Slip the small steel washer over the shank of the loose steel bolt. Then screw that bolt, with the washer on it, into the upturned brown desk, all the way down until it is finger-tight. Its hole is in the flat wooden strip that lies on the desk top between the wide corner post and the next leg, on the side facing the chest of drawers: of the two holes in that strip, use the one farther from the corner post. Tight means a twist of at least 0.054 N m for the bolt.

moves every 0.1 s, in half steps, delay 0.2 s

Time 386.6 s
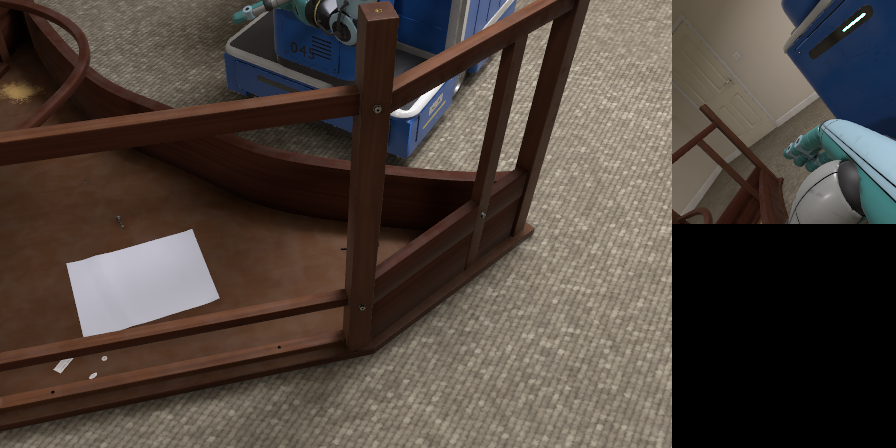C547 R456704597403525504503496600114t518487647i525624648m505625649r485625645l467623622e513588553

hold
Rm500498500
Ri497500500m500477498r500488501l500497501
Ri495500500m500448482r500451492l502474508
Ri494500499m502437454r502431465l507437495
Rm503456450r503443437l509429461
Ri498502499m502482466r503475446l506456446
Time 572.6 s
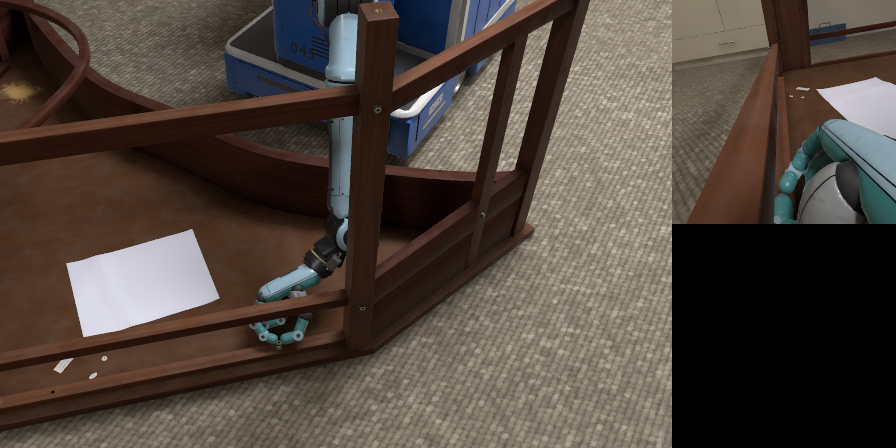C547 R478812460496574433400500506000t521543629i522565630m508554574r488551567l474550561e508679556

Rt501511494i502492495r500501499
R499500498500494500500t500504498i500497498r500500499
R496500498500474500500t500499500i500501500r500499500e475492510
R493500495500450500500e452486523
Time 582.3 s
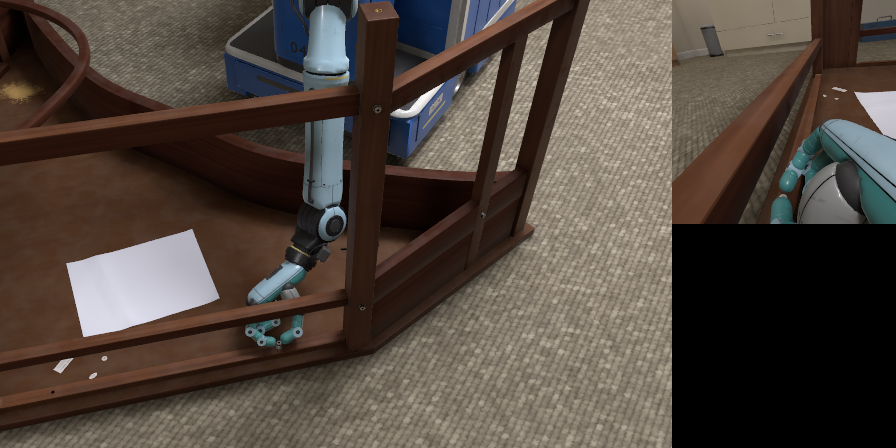C547 R478812459518576437404499472003t520540629i522568630m508553575r488551566l474550560e498676560

R494502499500442500500m499500507r500498505l500498505e434508514
R493500498499442498500m499500507r500498508l501497504e433508502
R496500498500440497500t500501500m500500506l501499505
R497502500500440497500m500499504r500500505
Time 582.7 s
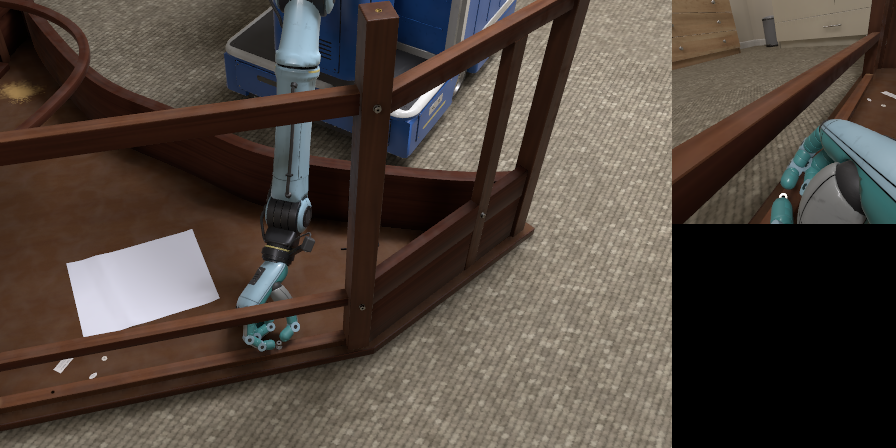C547 R478812459538576447419499441004t520540628i521571630m508552582r488549572l474547566e488677564

R497500500502450499500m500500502r500500502
R497502502502468499500r500500501
hold
hold
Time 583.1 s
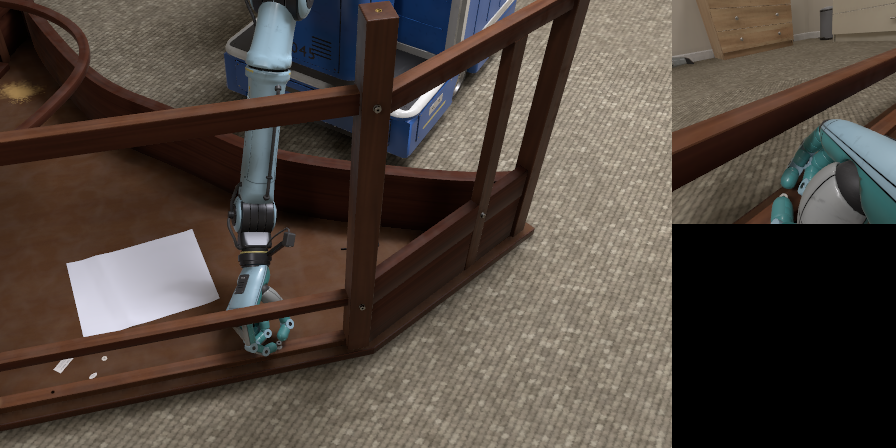C547 R478812459553576462442500418003t520541628i522571630m507551588r488548578l475546570e478679563

hold
hold
Rt500501500i500498500
R500498500500502500500t500505500i500494500
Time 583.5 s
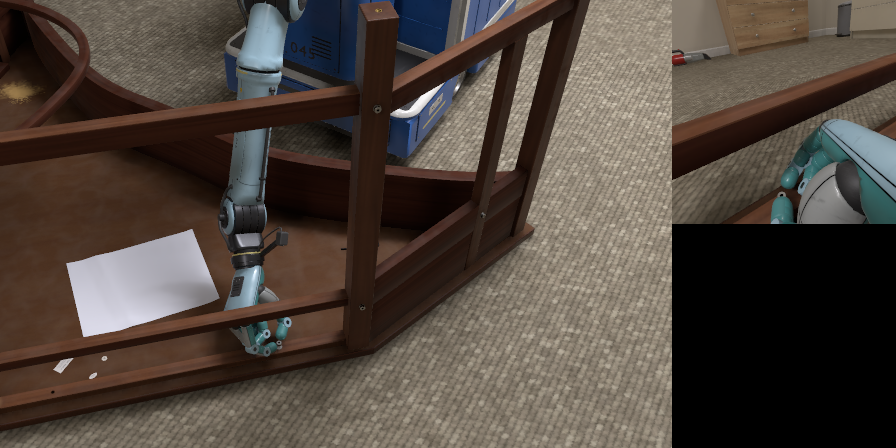C547 R478812460556576466448500415003t520541628i522571630m507552588r488548578l475546571e475679562

hold
Rt500504500i501494499
Rt500499500i501494500
R502500499500504500500t501502498i501497498
R503500500500520500500t501508495i501493495m500500497r500500497l500501498
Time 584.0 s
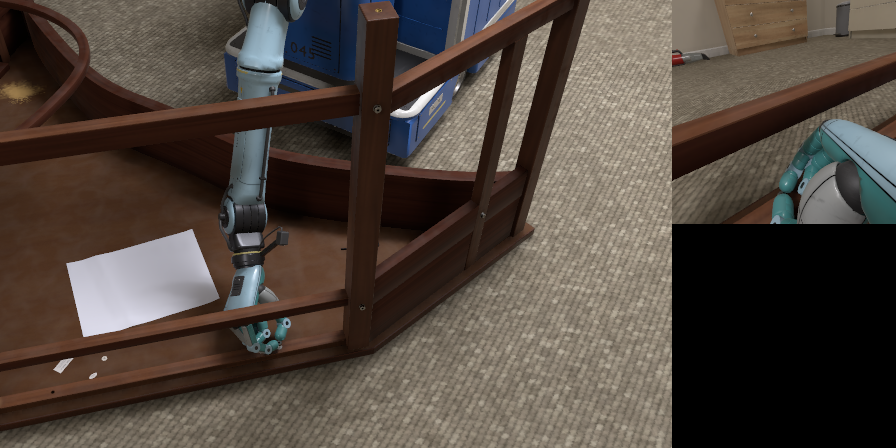C547 R478812460555576466447500415000t520544629i522566630m507552588r488548578l475546571e475679562

R504500502498538501500t502513493i502490492m500500496r500500496l501500497
R502500503498552501500l501501497
R505500503500558500500t503513494i503488493m500500496r500500497l501501497
R505500503500558500500m500500496r500500497l501501497e563490496
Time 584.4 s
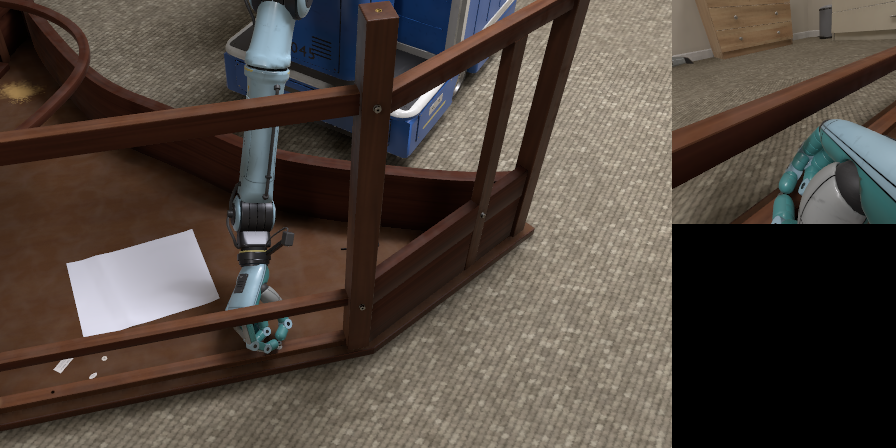C547 R478812460550576458436500423000t520543628i522565630m508552585r488548575l475546568e478678563

R506498501500560500500t502513494m500500496r500500497l500500497
R507498499501562502500m500500496r500501497l500500497
R506500498501564502500m500500496r500501497
R505498496501568502500t502512495i497495498m500500497r500501497l500501498
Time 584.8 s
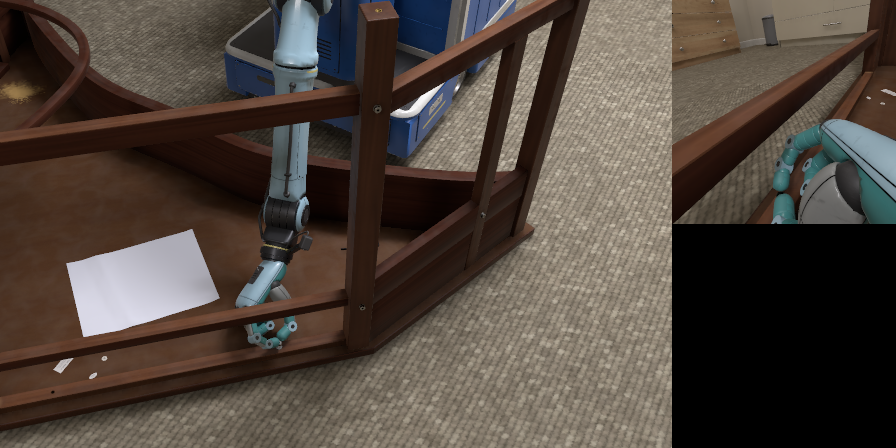C547 R478812461534575444414501448000t520545627i527559627m508552580r489548572l475547564e488677564

R503498498500572503500m500501497r499501497l500501498
R505498496501572502500t503508497i499497498r499501498l500501499
R503502498501570502500t503505498i500499499m500501501r499502500l500501500
R503502498503552500500t503503499i500501500m500500503r500501502l500500502
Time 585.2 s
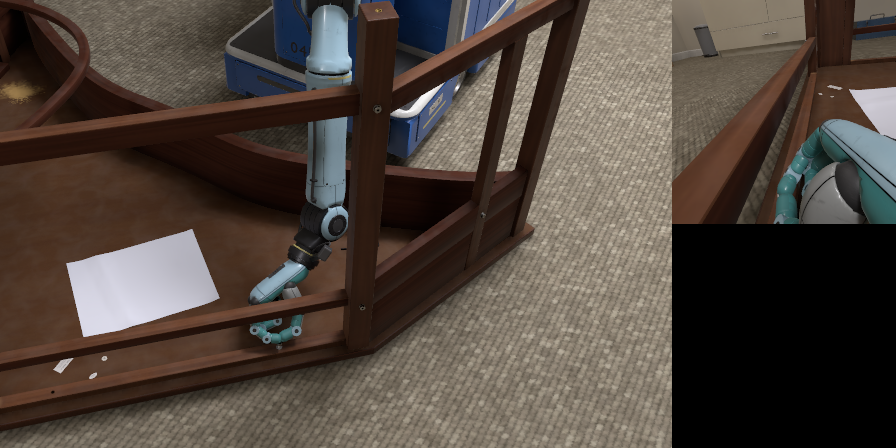C547 R478812460510575435401500485000t518546627i523559628m508553576r488549568l474548562e501676558

Rm500499505r500500503l501499503
R499500496500512500500t503504500m500499504r500499504l501499503
R498500497500504500500i500499500m500500503
Rt502505499i500498499r500500501
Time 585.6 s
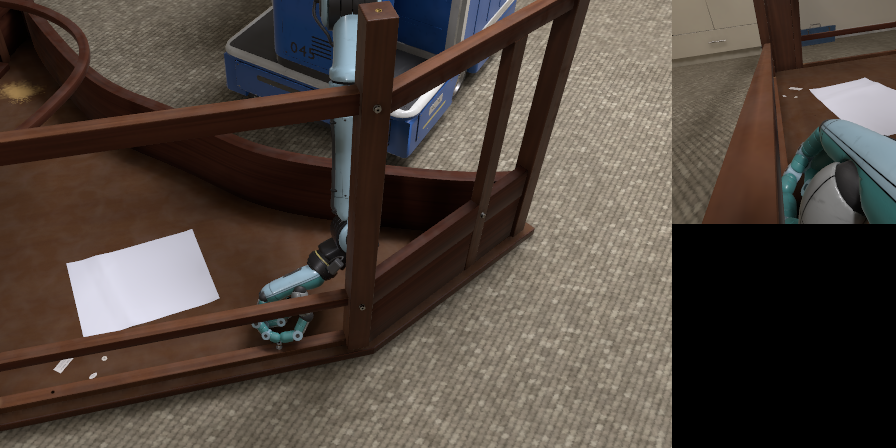C547 R478812461492576435401500512000t519546626i523560628m508552579r488550570l474548564e509680556

Ri500497499
hold
Rt502502500i500502500m500500502r500499502l500500502
R496500495500492500500t502497501i499508501m500499504r500498504
R492500493500470500500t502494502i499510502m500498505r500499506
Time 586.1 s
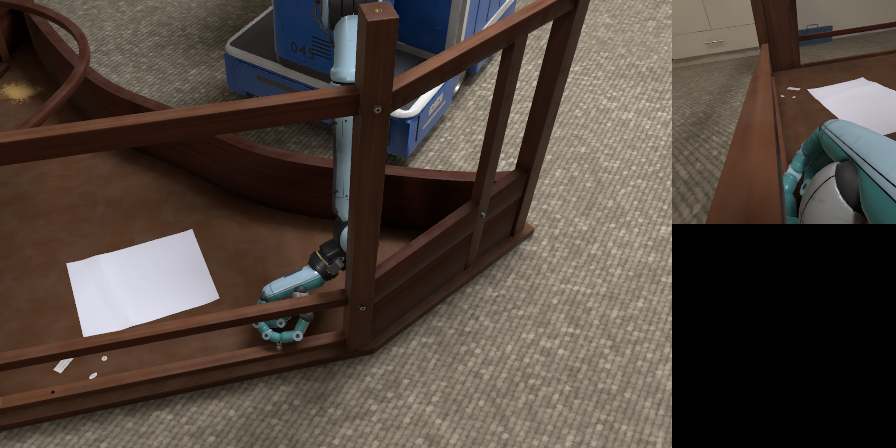C547 R478812461491576435401500513000t519546626i523560628m508552581r488549572l475548565e509680556

R491500492500446500500i499509502m500499504r500499503l500500502e450480517
R491500495500430500500t502495502r500500502
R493502498500430500500i499501500m500501502r500500501l500500502
R494502502500436500500t500499500
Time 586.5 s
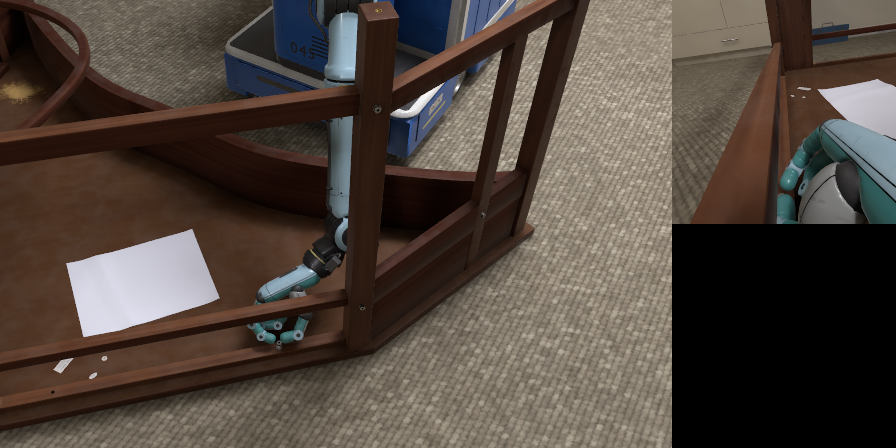C547 R478812460500576435400500500000t520542627i522570630m508551586r488548578l474548568e506678556

R496500501499440498500t500501500
R496500501499442498500t499501500l501499501
R494500499500442497500e438512534
R494500499502442499500e435506511
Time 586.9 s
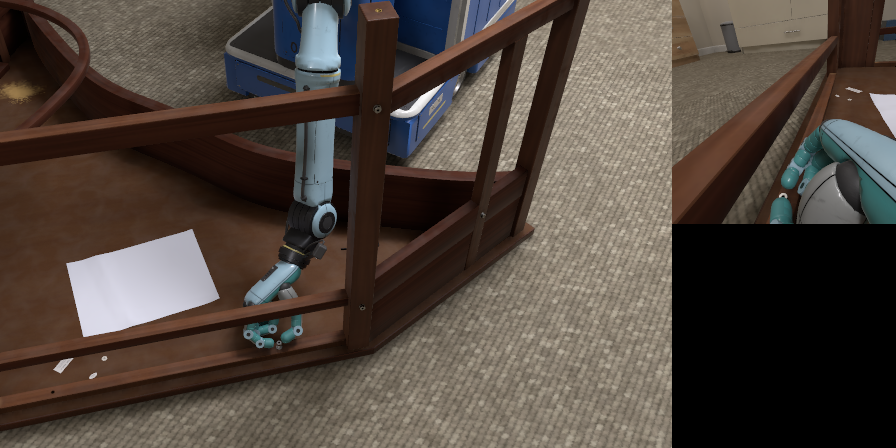C547 R478812459524576439407499462004t521540628i521571630m508551588r488548578l474548569e495677562

R493500498500442500500l500499501e433496487
R496500498500442500500e432496475
R497500500500442497500
R497498500500452497500
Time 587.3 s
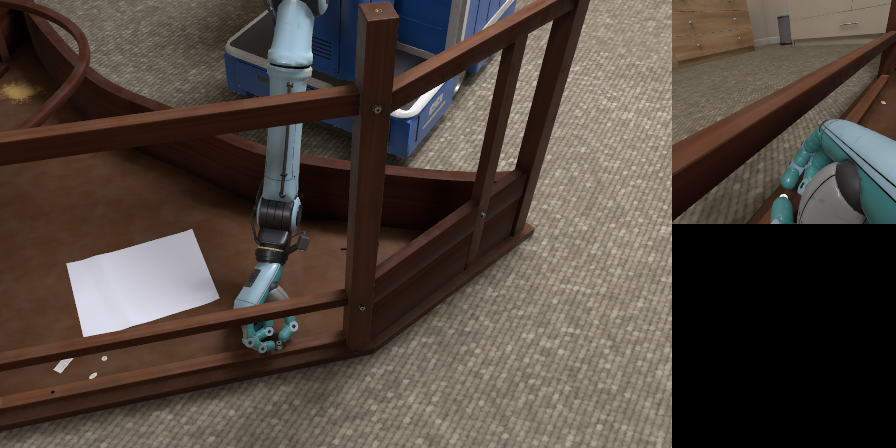C547 R478812459542576451425499434003t520540628i521571630m508551588r488548579l475547570e485678565

R497500502502470499500
hold
hold
hold
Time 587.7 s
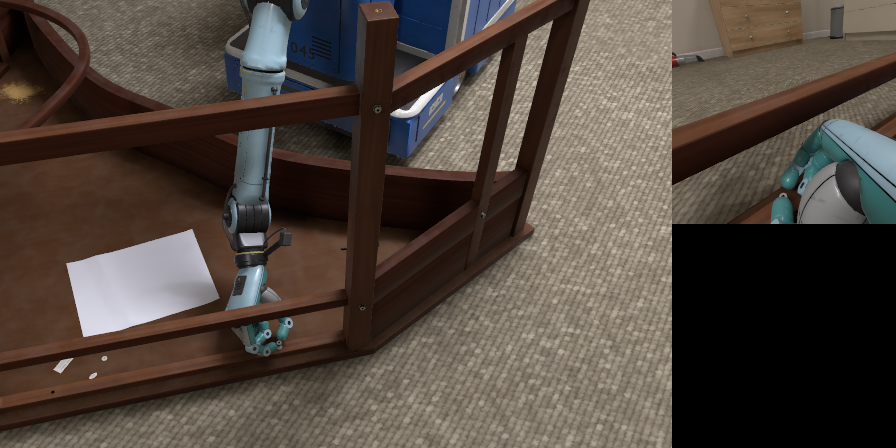C547 R479812460554576465446500416003t520541628i521571630m508551588r488548579l474546571e476678562

hold
Rt500502500i500498500
Rt500505500i500495500
hold
R500500500t500504500i500495500
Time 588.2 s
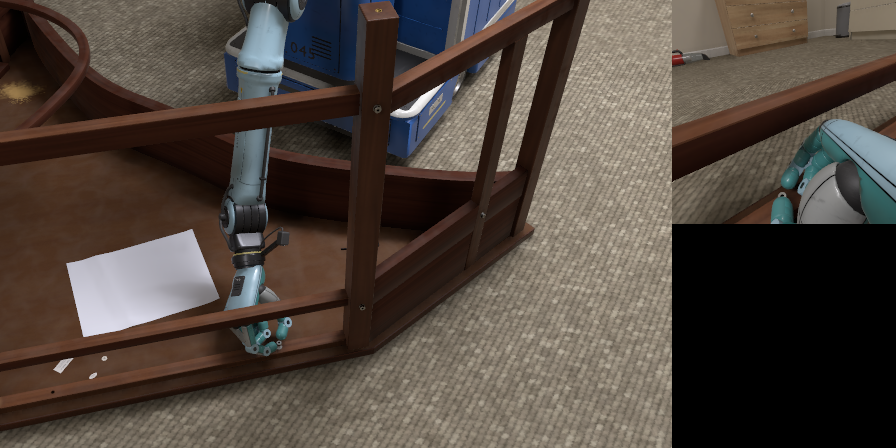C547 R478812460555576466447500415002t520541628i521571630m508551588r488548579l474546571e476678562

R500500500500502500500t500499500i500495500
R499500498500506500500t500500499i500499499
R500500500500520500500t501505497i501496497m499500499r500500499l501501499
R502500503499538498500t502510495i502492495m500500496r500500496l501501497
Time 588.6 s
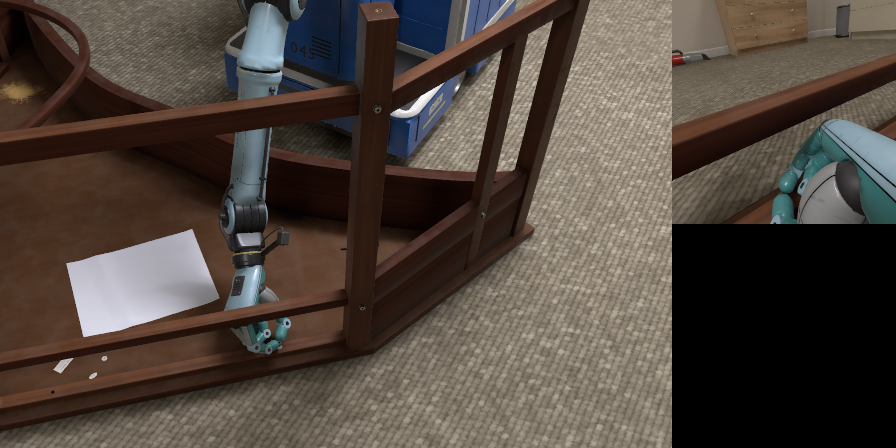C547 R478812460555576465447500415000t520544629i522566631m508551588r488548579l474546571e475678562

R502498503500552500500t502513493i502489493
R505500503500556500500m500500496r500500496l501500497
R505500503500558500500t502514493m500500496r500500497l501501497
R507500502500560500500m500500496r500500497e567488482
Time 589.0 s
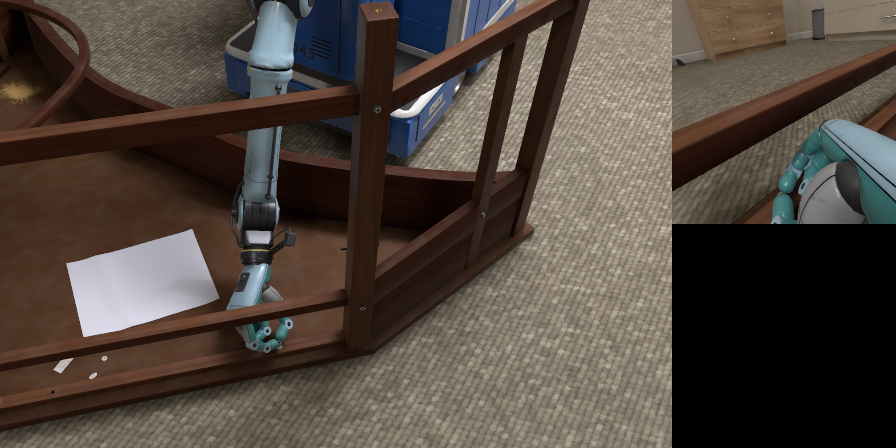C547 R478812460549576456433500426000t520543628i522565630m508552585r488548576l475547568e481677563

R506500501501564502500m500500496r500500497l500500497
R506500501501566502500m500500496r500501497l500500497
R506500501501570502500
R507500499501572502500m500501497r500501497l500501498
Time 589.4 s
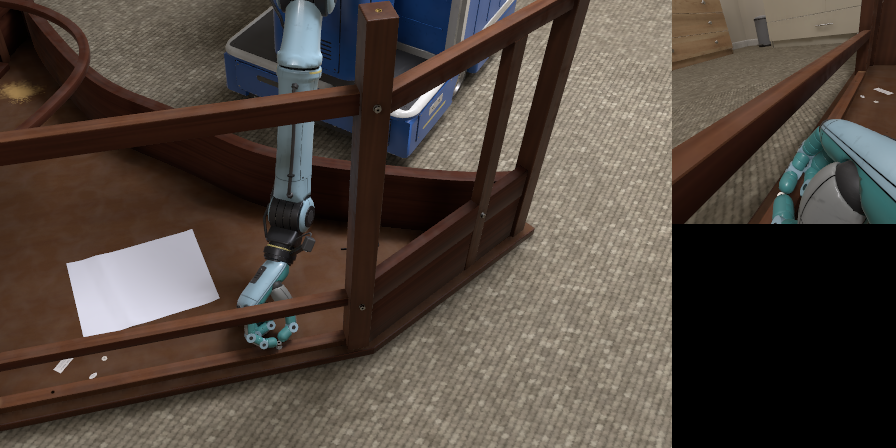C547 R478812460532575442412501453000t520543628i522565630m508552580r488548572l475548565e491676562

R507500499501572502500
R506500498501568502500
R504500499501550502500t503514493m500501499r499502498l500501499
hold
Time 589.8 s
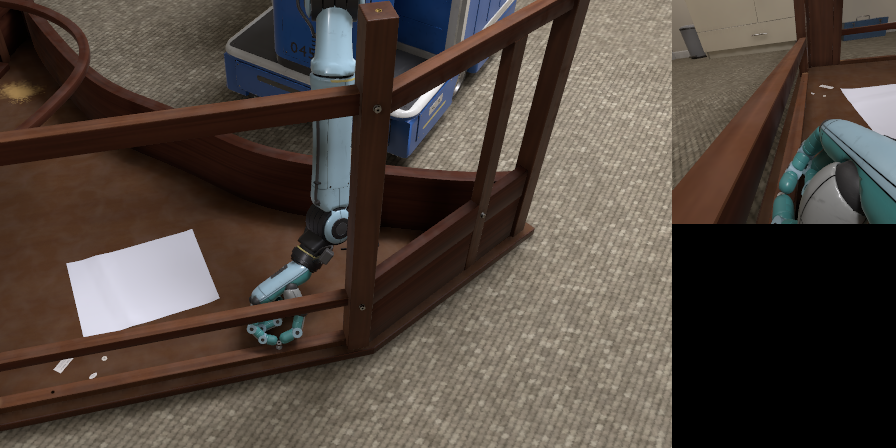C547 R478812460506575435400500491000t520543628i522565630m508553576r489549568l474548562e504676556

hold
hold
hold
Rt501508496i501493497
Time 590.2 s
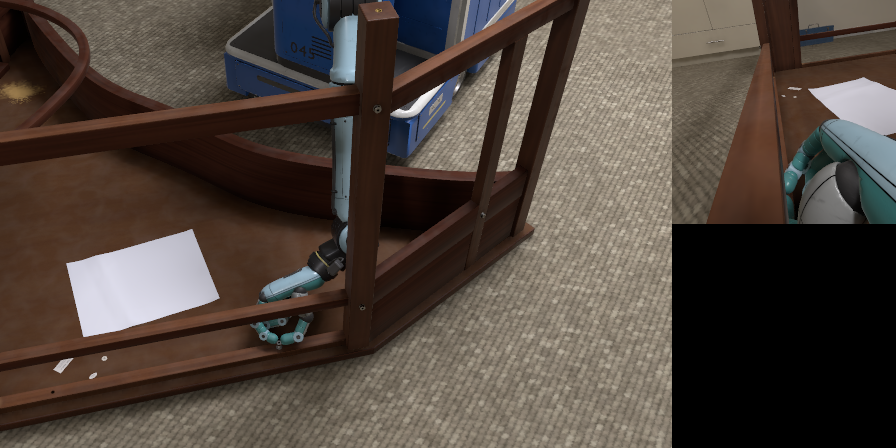C547 R478812460492576435401500513000t520543628i522565630m508554575r488550567l474549561e509680555

R498500497500496500500t500501499i500499499
R495500497500474500500t500499500i500501500
R492500496500450500500e455476511
R492498496500432500500t500499500i500502500e435476524
R493500501500430500500t501499500
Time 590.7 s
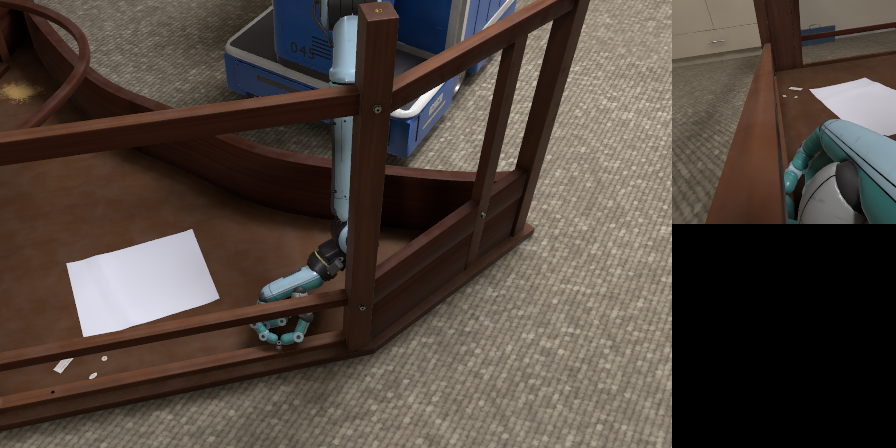C547 R478812460494576435400500509000t520543628i522565629m508554575r488550567l474549561e508679555

R496500501500434500500t500497500i499503500
R496502501499438498500t500497500
R494500499500440497500t500498500i499503500m500499503r500499502l500499502
R494500499500440497500t501501500i500502500m500498508r501497504l500498504
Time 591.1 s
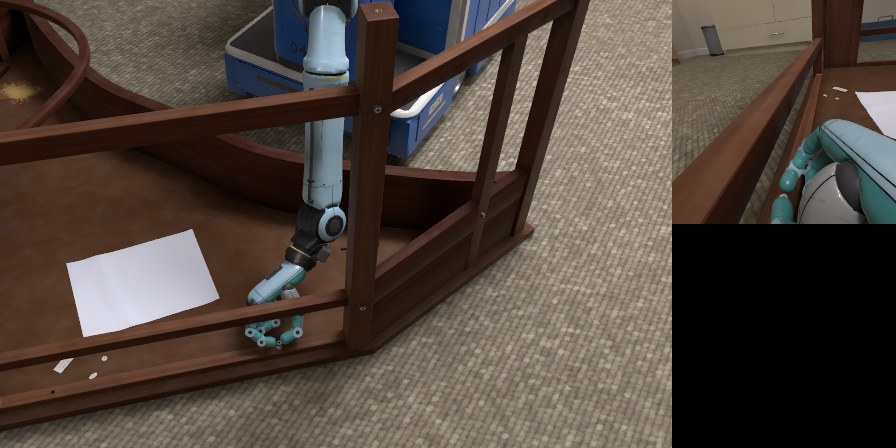C547 R478812459518576438404499472002t520541629i522568629m508554575r488550567l474549561e498676560

R494500499500440500500m500498509r500498507l500499503e434508517
R494500499500440500500m500500507r500499505l501498506e433504500
R496500498500442500500m499501505l501499505e433502487
R496500498500442497500m499500503r500500502l501499505
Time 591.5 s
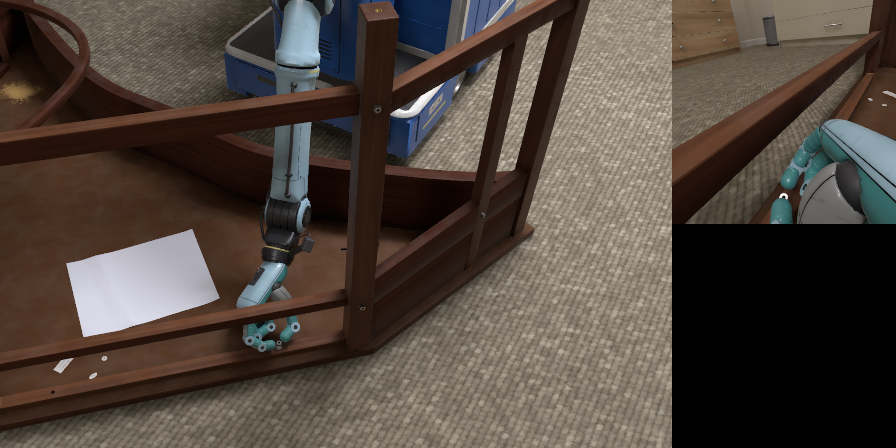C547 R478812459538576447419500441003t521540629i522571630m508551582r489548571l474548564e488678565

R497500500500452497500m500500503r500500502
R497500502500468497500r500500502
Rr500500503
hold
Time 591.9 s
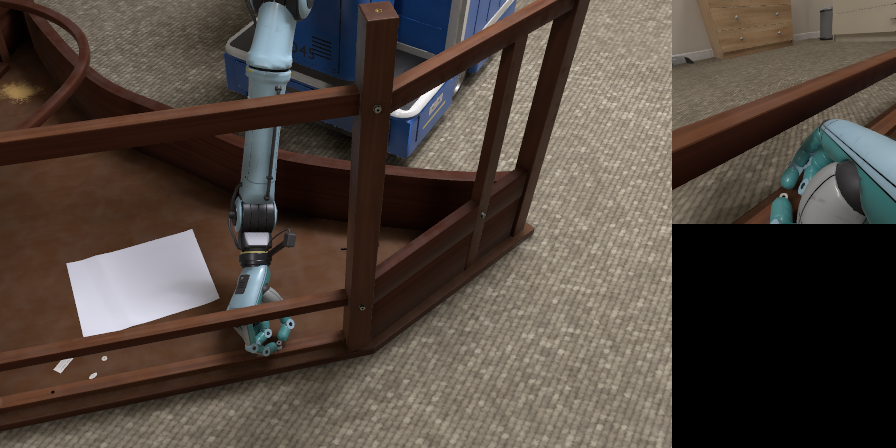C547 R478812459553576462442499418003t521540629i522571630m507551587r488548575l475546570e478679563

hold
hold
Rt500502499i500498500
R500500500500502500500t500505499i500495500
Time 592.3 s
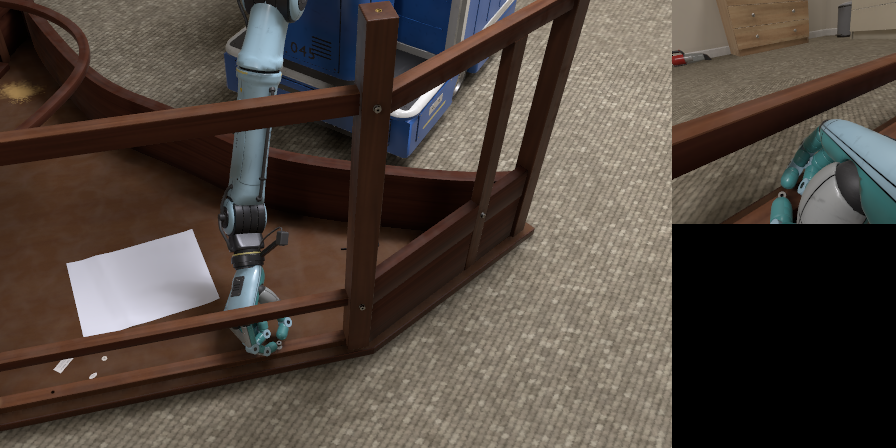C547 R478812460556576466448500415003t521540629i522571630m508552588r488548578l475546571e475679562

hold
Rt500504500i501495500
Rt500498500i501495500
R500498497500504500500t500499500i500499500
R502500499500520500500t501504497i501496497m500500499r500500499l500500499
R502500503500538500500t501510495i501492494m500500496r500500497l501500497
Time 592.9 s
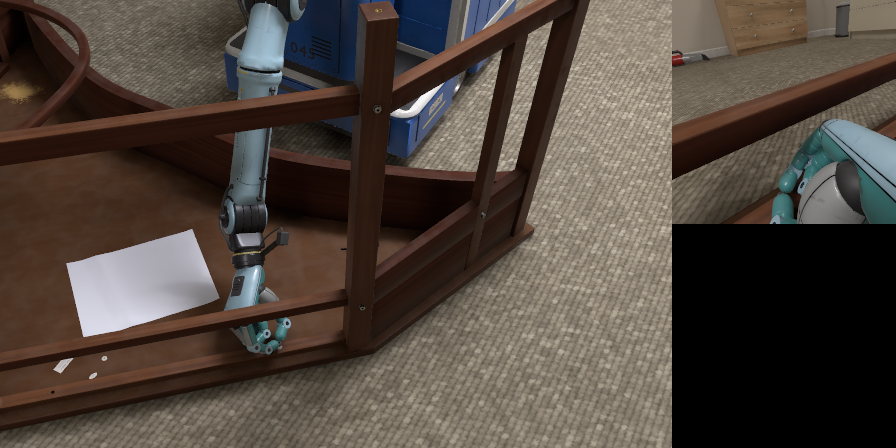C547 R478812460555576465447500415000t521543628i522566631m508552588r488548578l475546571e475679562

R504498505500552500500t502513494i502490493r500500496
R505498503500558500500m500500496r500500496l501501497
R505500503501558502500t502513494i502488493m500500496r500500497l501501497e566490496
R504500502501560502500m500500496r500500497l501501497
